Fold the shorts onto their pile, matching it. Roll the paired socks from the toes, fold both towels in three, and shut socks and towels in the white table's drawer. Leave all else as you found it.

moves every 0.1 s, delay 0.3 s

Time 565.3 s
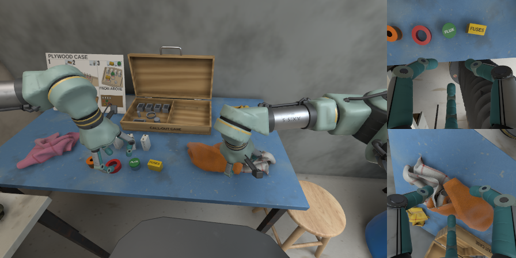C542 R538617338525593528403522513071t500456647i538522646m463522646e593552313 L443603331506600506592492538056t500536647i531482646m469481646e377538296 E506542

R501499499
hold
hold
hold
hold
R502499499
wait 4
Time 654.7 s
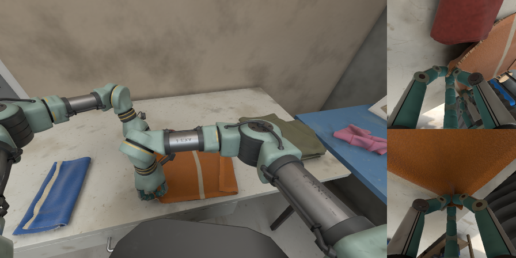C542 R469635320499600501527501404004t500490647i508505647m490506647e541573318 L457629362531592477587482546000t500503648i508490647m497495647e399560319 E506542

R516485502500519504500 L521482510499485511500
R518486502499520505500 L525484511500484512500
R520487502499522505500 L529485513501483513500
R522488502499524506500i466481470 L532486515501482514500
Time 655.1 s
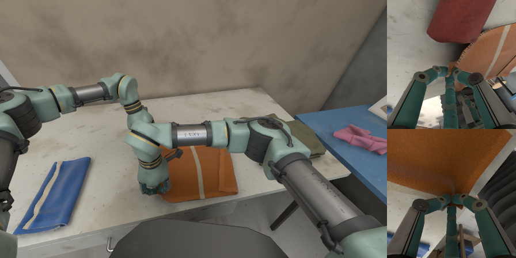C542 R473629321496600501510502400004t500490647i508504647m490506647e546573319 L461623364525594477581493558000t500503648i508490647m497495647e406555322 E506542

R523490502499525506500 L534487515501481515500
R524492502499525506500 L535489515501480515500
R523494502499524506500 L535492513501480515500
R523497501498524507500 L535496512503480515500
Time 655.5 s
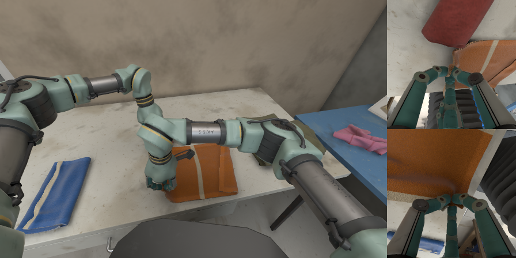C542 R479626322491600502486501401004t500490647i509504647m491507647e555575319 L470619368515597481570503572000t500503648i508490647m497495647e417551327 E506542

R523499501498523508500 L535499510506481514500
R523502501497522509500 L536502509508481514500
R523505500497522509500 L536505508509481514500
R522507500497521509500 L535508508510480515500
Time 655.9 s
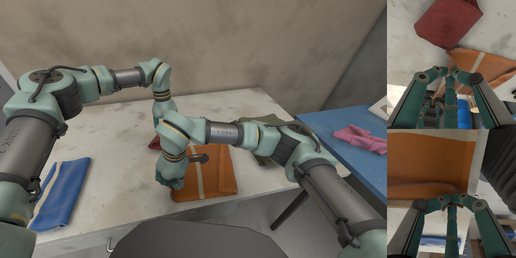C542 R485624323484599505461498408004t500490647i509503647m491507647e564580317 L480618372503599484552512585000t500503648i507491647m497495647e432548331 E506542

R521508500497521509500 L534510508510481514500
R519509499497520509500e530522485 L531512508510482514500
R517509499497519509500e527520485 L527512507509483512500
R514510498496517508500 L523513506509484510500
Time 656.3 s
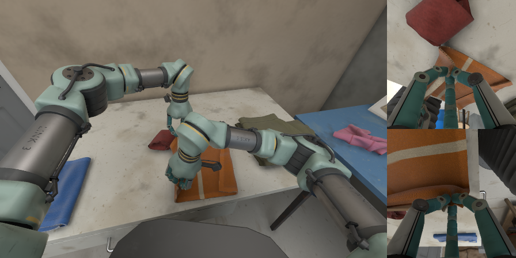C542 R492625324476597507441491420004t500490647i509503647m492507647e574587313 L490620375491599491531511594000t500503648i507491647m497495647e447548332 E506542

R511510497496516508500 L519514505510485508500
R510511497495515508500 L516516504511486507500
R509512497495514508500 L514517504511486507500
R508513497495514508500 L513518504510487506500
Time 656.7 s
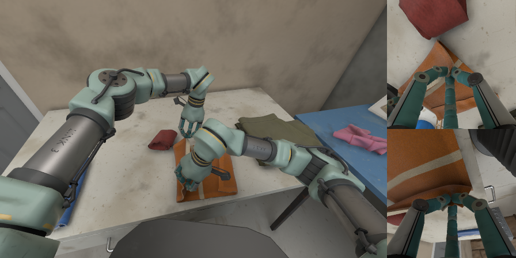C542 R496628325469594510427483434004t500490647i509503647m492507647e581593309 L498624377480598497512506599000t500503648i507490647m497494647e461552332 E506542

R507514496495513508500 L512519504510488506500
R506514496496512507500 L510518504509489505500
R505513495496510506500 L508517503508490504500
R503510495497508505500 L505514503507492503500
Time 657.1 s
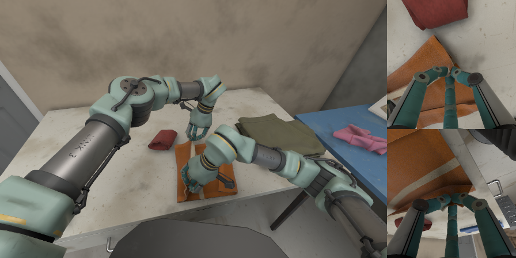C542 R499631326463592512420475445004t500490647i509503647m492507647e585599305 L503629378473596502498498600000t500503648i507490647m497495647e467555331 E506542

R501508495497506504500 L503511503506495503500
L500506503504497502500
L499503502
hold
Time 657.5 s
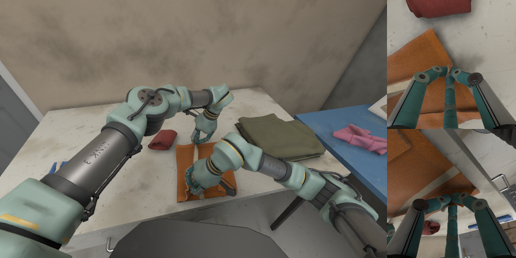C542 R501635326458590514416467457004t500490647i510502647m492507646e589606299 L506635378468595506486489598000t500503648i507490647m497494647e475560328 E506542

R498501495
hold
hold
hold
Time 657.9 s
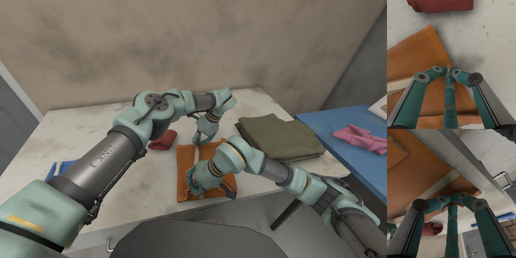C542 R501636326457589515415465460004t500490647i510502647m493507646e589607298 L507636378466594507484487598000t500503648i507490647m497494647e477562328 E506542

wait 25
R500500495 L498498502
R502500495
R504500495 L499498502
R506500495
R506500495 L499499502
R505500495
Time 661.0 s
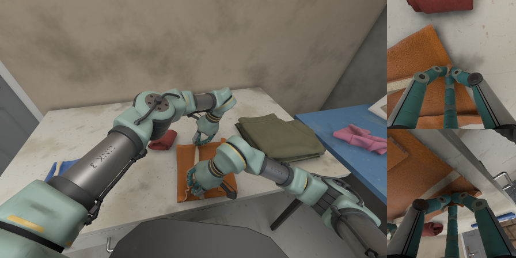C542 R502636326457589515415466460004t500490647i510502647m493507646e590607297 L507636379466594507484487598000t500503648i508489648m497494647e477562328 E506542

hold
hold
hold
hold
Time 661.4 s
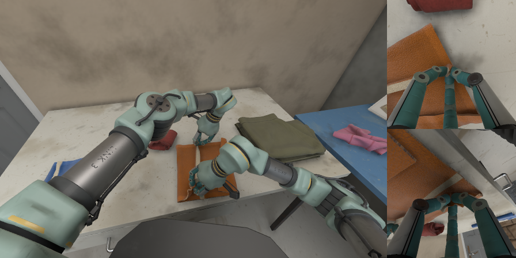C542 R504636326457589515415465460004t500490647i510502647m493507646e592607296 L507636379466594507484487598000t500503648i508489648m497494647e478562327 E506542

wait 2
R500500494499499499500t500525484i469485475m527482476 L498498502t500475482i472522474m528520473
R501500494498499497500t500507493i487495489m510491490 L499498502502501499500t500498494i489512488m509509488
R503500495497499496500t500486499i509508499m488504499 L499498503502501498500t500522500i511500497m485495498
R504500495496499495500t500479500i517513500m480509500 L500499503502501497500t500527500i519495499m476490500
R505499497497499494500t500479501i520515501m479511501 L501499502502501497500t500522500i521494501m474487502
R506499499497500493500t500489501i514510501m486507501 L503500499502501496500t500513500i514494502m484492502
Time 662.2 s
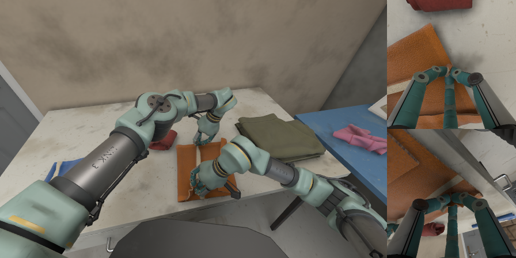C542 R505636326458590514415466460007t500488646i511503646m491507646e592606297 L508636379467594507484487598002t500505646i509488647m496494645e478562327 E506542

R507499499497500493500t500497500i505504500m495502500 L503499499502501496500t500505500i505498500m494497500
R508499499496500493500t500501500i500500501 L504499499502501496500
R508499499497499493500t500504499i495497499m504498499 L505499500501501495500i499500500m501500500
R509498499498498493500t500508497i490494496m510495497 L506499500501502495500
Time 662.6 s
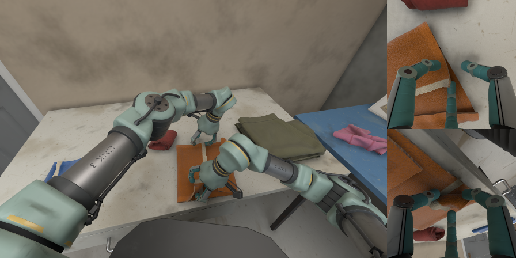C542 R507637325463592510413470461050t500467647i529517646m471516646e592603299 L509637380470595510484485598048t500531646i528484647m472484646e476562328 E506542

R510498499499498492500t500512496i485491494m515492495 L507498500500503494500
R512498499499498492500t500507498i491495497m509495497 L508498500500503494500
R513498500499498492500t500502500i498499500m502499500 L509497500500503493500
R513498500498498492500t500499502i503501502m498501502 L510498500500504493500
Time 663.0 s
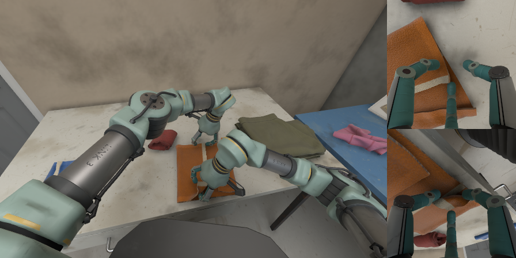C542 R510637325470595507412475461037t500473645i522513644m477513644e592600301 L511637381474596512485484598049t500532647i528484646m472484646e474561329 E506542

R513497500498497491500t500498502i504502503m497502503 L509497500500504492500
R512497500499497491500t500491502i511506503m490506503 L508497500500505492500
R512496500499494492500 L507495499501505492500
R512494500500491494500 L506493498501506492500
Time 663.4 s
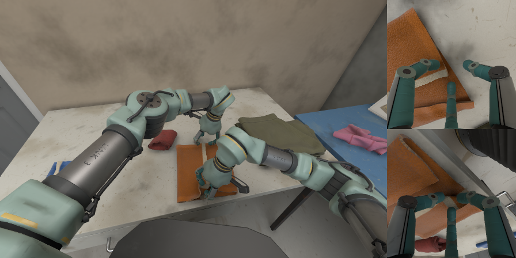C542 R514637325478597505411482459027t500477645i518510644m482510644e592595303 L514636381482598512488486598048t500532647i528484647m472484646e472562329 E506542

R513492500500488495500i503502501 L505489495501506492500
R512490501501487495500 L505485494500507492500
R510488501501486495500 L504483492500507492500
R507487501501486495500 L504483492500507493500
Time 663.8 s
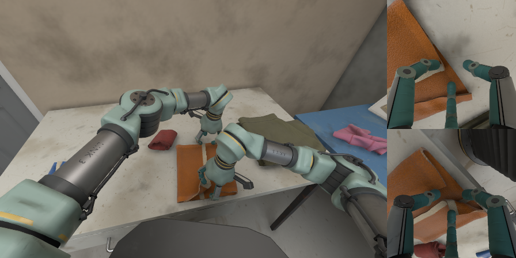C542 R519636325486599503412489453046t500468646i527515646m473516646e593590305 L517635381490599513492486599048t500532647i528484647m472484646e468561330 E506542

R503486500500485495500 L501484491499509494500
R498486500500485494500 L499485489498510496500
R493486499500485494500 L497485488498512498500
R488484500500485493500 L495486487497513499500
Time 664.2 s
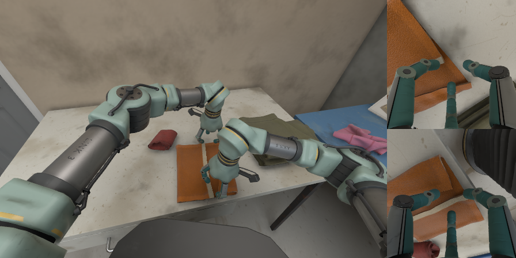C542 R522633325490600502420494441048t500468646i528516647m473516646e594584307 L519631379499599514498486599048t500532647i528484647m472484646e461558332 E506542

R485484500500485493500 L493486486497514499500
R483483500500485493500 L492487485497515499500
R483485500500486494500 L491488485497514499500
R483486500500488495500 L491489486497513499500
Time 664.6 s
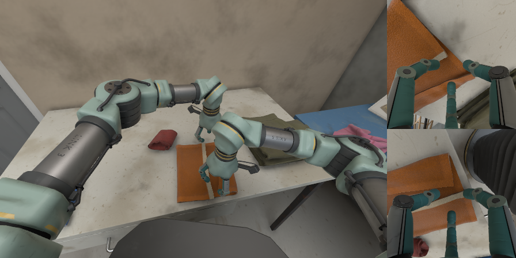C542 R520629326497600501430498429048t500468646i528516647m473516646e589577312 L518627376503599511510488599048t500532647i528484647m472484646e457555332 E506542

R485488499500490496500 L492491488498510500500
R487490499500492497500 L493493490498508500500
R491493499
hold
